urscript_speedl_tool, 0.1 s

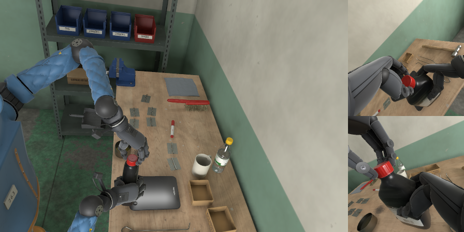R -28 851 607, -2 52 86, 100 1 2, 51, tips 16 12 124, 27 80 124, 6 79 124, -15 79 121. L -28 742 620, 0 100 0, -98 0 19, 30, tips 17 -24 123, 26 -70 125, 6 -70 124, -14 -64 121. Camera 1028, 11 64 76, 99 -17 0

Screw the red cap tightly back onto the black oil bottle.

speedl(in_tool([0.000, 0.008, 0.001, 0.57, 0.00, -0.35]), a=5) # right
rq_move(161) # right
set_thumb([0.000, 0.000, 0.000]) # right
set_index([0.000, 0.000, 0.000]) # right
set_middle([0.000, 0.000, 0.000]) # right
set_ring([0.000, 0.000, 0.000]) # right
speedl(in_tool([0.000, 0.000, 0.000, 0.00, -0.01, 1.40]), a=5) # left
rq_move(215) # left
set_thumb([0.000, 0.000, 0.000]) # left
set_index([0.000, 0.000, 0.000]) # left
set_middle([0.000, 0.000, 0.000]) # left
set_ring([0.000, 0.000, 0.000]) # left
